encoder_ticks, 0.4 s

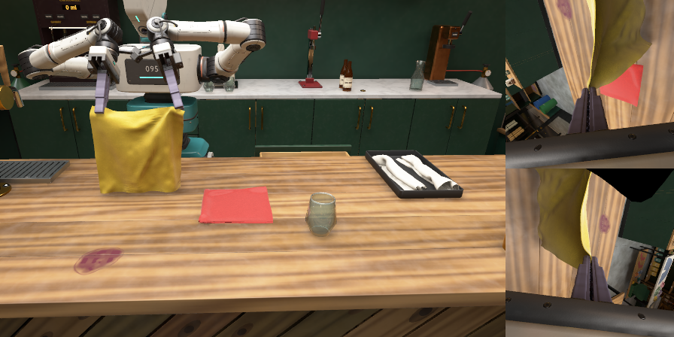R joints 100 19 -72 98 63 -99 -21, 562 -36 1189, 65 4 -76, 76 5 65, 2. L joints 123 31 -97 106 77 -100 -10, 537 180 1200, 60 32 -73, -76 -6 -65, 2. Torso joints 400. Base. Camera 1569 420 1463, -91 -2 -40, -3 100 1
3183,2261,1234,3168,2763,925,1813,2,3444,2396,940,3256,2927,915,1934,2,400,0,0,2048

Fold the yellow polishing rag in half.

3166,2265,1247,3198,2815,887,1841,0,3431,2404,955,3287,2981,892,1949,1,400,0,0,2048
